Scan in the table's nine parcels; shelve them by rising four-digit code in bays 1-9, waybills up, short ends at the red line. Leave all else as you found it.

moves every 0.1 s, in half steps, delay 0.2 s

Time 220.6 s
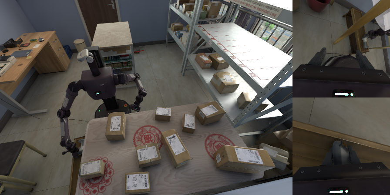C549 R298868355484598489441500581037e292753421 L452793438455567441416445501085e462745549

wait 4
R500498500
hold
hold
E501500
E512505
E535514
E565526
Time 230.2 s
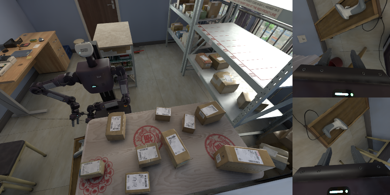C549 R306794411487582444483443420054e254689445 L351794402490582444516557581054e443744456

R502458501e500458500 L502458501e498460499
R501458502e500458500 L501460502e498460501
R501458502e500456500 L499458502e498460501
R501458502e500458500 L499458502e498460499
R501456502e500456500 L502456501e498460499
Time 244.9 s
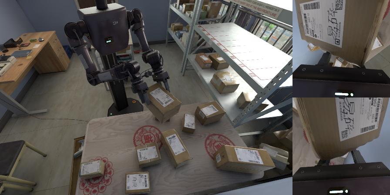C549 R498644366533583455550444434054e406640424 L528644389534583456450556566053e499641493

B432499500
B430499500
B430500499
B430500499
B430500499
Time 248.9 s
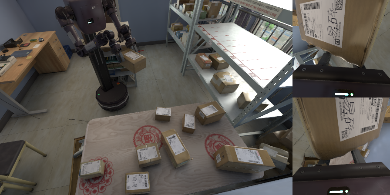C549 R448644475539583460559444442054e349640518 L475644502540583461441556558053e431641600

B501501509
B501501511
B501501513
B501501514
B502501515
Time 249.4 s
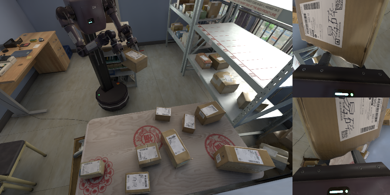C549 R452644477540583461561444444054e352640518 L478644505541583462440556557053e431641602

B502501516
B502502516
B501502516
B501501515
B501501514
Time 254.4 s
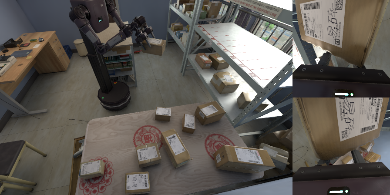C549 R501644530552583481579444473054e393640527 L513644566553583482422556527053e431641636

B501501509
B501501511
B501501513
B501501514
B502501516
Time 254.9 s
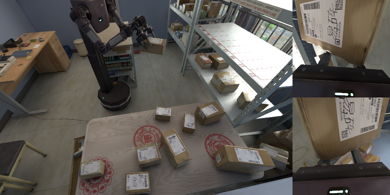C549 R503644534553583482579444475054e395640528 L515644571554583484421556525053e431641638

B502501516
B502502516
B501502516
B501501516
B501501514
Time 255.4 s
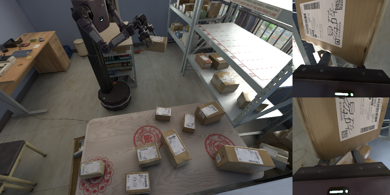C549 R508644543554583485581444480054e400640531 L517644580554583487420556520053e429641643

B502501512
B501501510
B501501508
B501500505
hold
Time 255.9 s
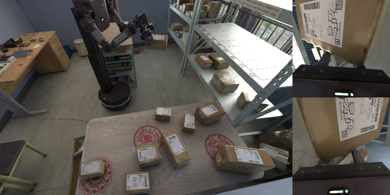C549 R512644551554583488581444484054e405640533 L519644589555583490419556516053e428641647

B500500501
B500501503
B500501506
B501501509
B501501511
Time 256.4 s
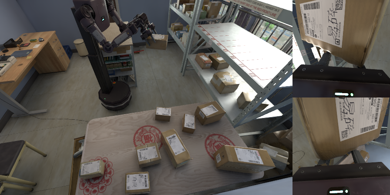C549 R513644553555583489582444485054e406640534 L519644591555583490419556515053e428641648

B501501512
B501501514
B502501516
B502501516
B502501516
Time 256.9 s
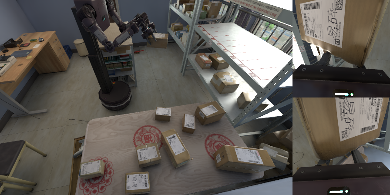C549 R515644561555583491582444489054e410640537 L520644599556583493418556512053e426641651

B502502516
B501502516
B501501514
B501501512
B501501510
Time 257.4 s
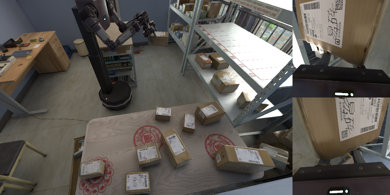C549 R519644571555583495583444494054e415640540 L522644609556583496417556507053e424641656

B501501509
B501500506
B501500503
hold
B500500502
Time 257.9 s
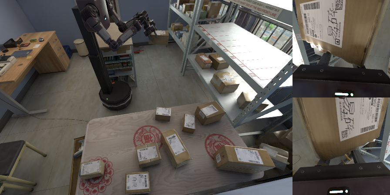C549 R520644577556583497583444497054e417640543 L522644616556583498417556503053e423641658

B500500505
B501501508
B501501510
B501501512
B501501514
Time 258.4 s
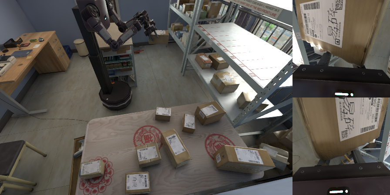C549 R521644579556583498583444498054e419640544 L521644618556583499417556502053e422641659

B502502515
B502502516
B502501517
B501501517
B501501516
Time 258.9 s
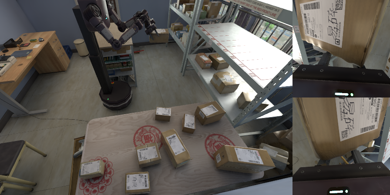C549 R523644589556583501583444503054e423640548 L521644627556583502417556498053e420641663

B502501514
B502501513
B501501512
B501501510
B501501507
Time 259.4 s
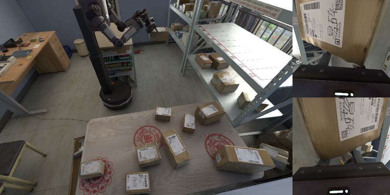C549 R524644599556583504583444508054e427640552 L521644637556583505418556493053e417641667

B500501504
hold
B500500502
B501500506
B501501510
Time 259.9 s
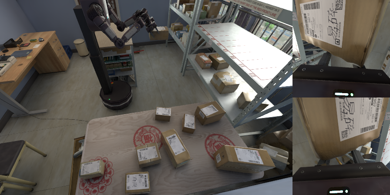C549 R525644603556583505582444510054e428640554 L520644642556583507418556491053e416641669

B501501513
B502501514
B502501514
B501501513
B501501511
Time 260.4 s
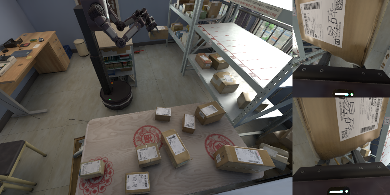C549 R525644610555583507582444513054e431640557 L519644648555583509418556488053e414641671

B501501507
hold
B502500501
B506500500
B510500500
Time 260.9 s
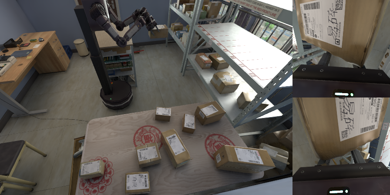C549 R525644616555583509582444516054e433640559 L518644654555583511419556485053e412641673

B515500500
B519500500
B523500500
B526500500
B530500500
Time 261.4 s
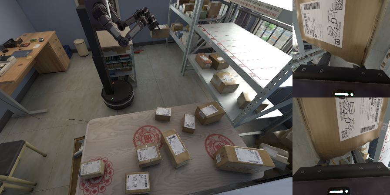C549 R531644617555583509581444516054e439640561 L524644655555583511419556485053e418641674

B533500499
B536501499
B539501500
B542500500
B544500500
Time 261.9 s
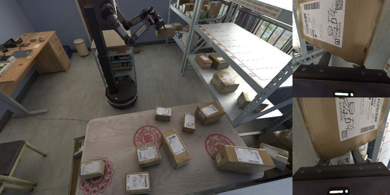C549 R548644620555583509581444515054e456640564 L541644657555583511419556485053e435641677

B546500500
B547500500
B548500500
B549501500
B550501500
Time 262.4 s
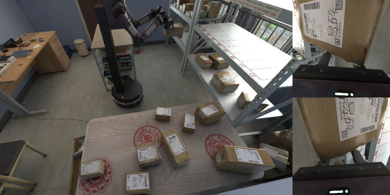C549 R570644624555583509582444516054e480640568 L563644662555583511419556485053e460641682

B549500500
B549500500
B549500499
B548500499
B546500500
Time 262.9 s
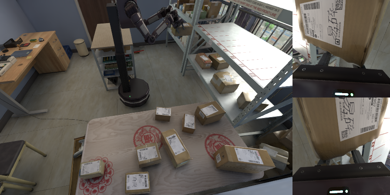C549 R600644629555583509582444516054e507640573 L593644667555583511419556485053e486641687

B544501500
B542501500
B540500500
B537500500
B534500500
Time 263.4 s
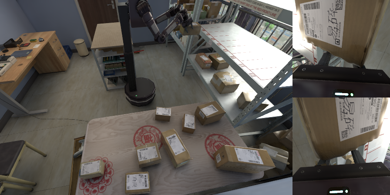C549 R625644633555583509582444515054e532640577 L618644671555583511419556485053e511641691

B531500500
B527500500
B524500500
B520500500
B516500500
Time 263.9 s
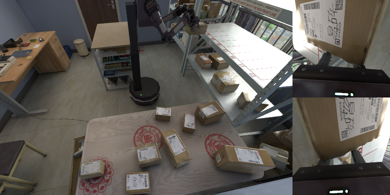C549 R643644637555583509582444515054e550640580 L636644674555583511418556485053e529641694

B512500500
B508500500
hold
hold
B500500500
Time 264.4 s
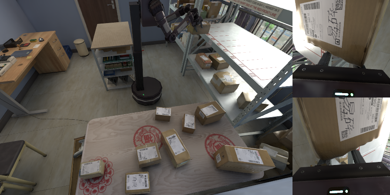C549 R651644638555583509582444515054e558640582 L644644676555583511419556485053e538641696

B501500500
B502500500
B503500500
B504500500
B504500500
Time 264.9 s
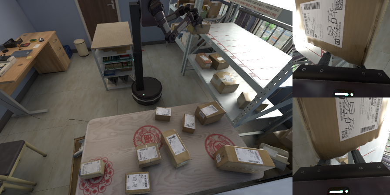C549 R651644638555583509581444515054e559640582 L644644676555583511419556485053e538641696

B505500500
B505500500
B505500500
B506501500
B507501500
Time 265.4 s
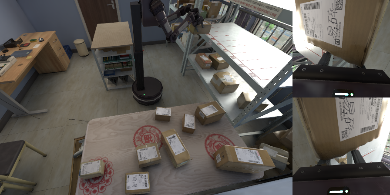C549 R654644639555583509582444515054e561640582 L647644676555583511419556485053e541641696

B507500499
B507500500
B508500500
B509500500
B509500500
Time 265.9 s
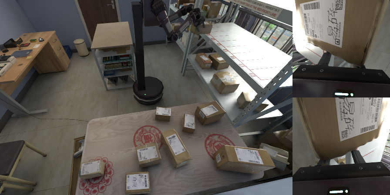C549 R657644639555583509582444515054e565640583 L650644677555583511419556485053e544641697

B509500500
B509500500
B510500500
B510500500
B510500500
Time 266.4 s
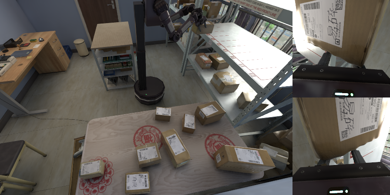C549 R662644640555583509582444515054e569640584 L655644678555583511419556485053e549641698

B510500500
B511500500
B511500500
B511500500
B511500500
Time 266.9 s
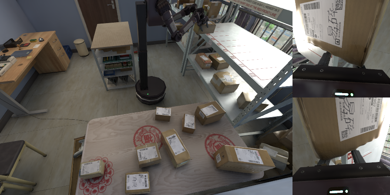C549 R668644641555583509582444515054e575640585 L661644679555583511419556485053e555641699

B511500500
B510500500
B510500500
B511500500
B511500500
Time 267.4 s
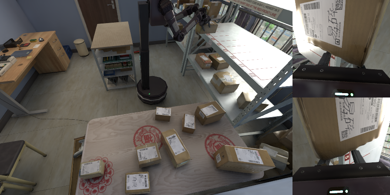C549 R674644642555583509582444515054e581640586 L667644680555583511419556485053e561641700

B510500500
B510500500
B510500500
B509500500
B509500499
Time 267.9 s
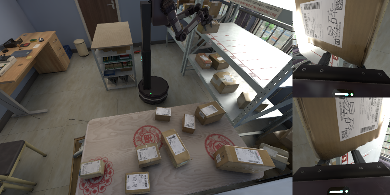C549 R679644643555583509582444515054e587640587 L672644681555583511418556485053e566641701

B509500499
B509500500
B508500501
B508500500
B507500500
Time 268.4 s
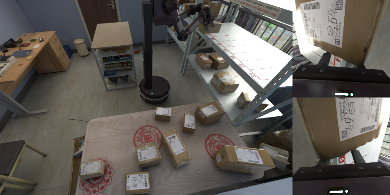C549 R684644644555583509582444515054e592640588 L677644681555583511419556485053e571641702

B507500500
B506500500
B506500500
B505500500
B504500500
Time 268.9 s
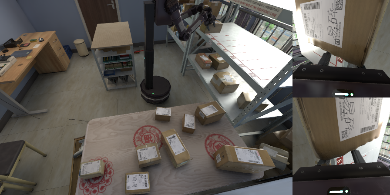C549 R688644645555583509582444515054e596640589 L681644682555583511419556485053e575641702

B504500500
B504500500
B503500500
B502500500
hold
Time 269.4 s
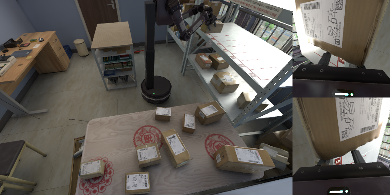C549 R691644645555583509582444515054e598640589 L684644683555583511419556485053e578641703

B501500500
B501500500
B507500500
B517501500
B527501500
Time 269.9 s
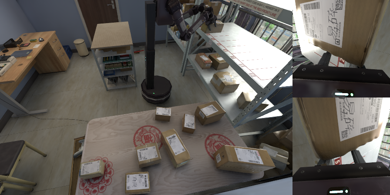C549 R691644645555583509582444515054e599640589 L684644683555583511419556485053e578641703

B533500500
B534500500
B531500499
B523500499
B511500500
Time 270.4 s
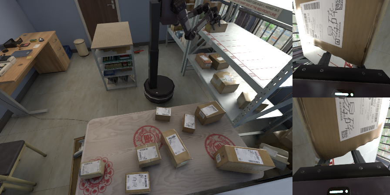C549 R707645648555583509582444515054e613640592 L700645686555583510418556485053e593641706

hold
hold
hold
hold
hold
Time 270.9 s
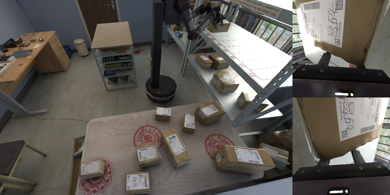C549 R711644649555583509581444515054e619641592 L704644686555583511419556485053e598641707

hold
hold
hold
hold
hold
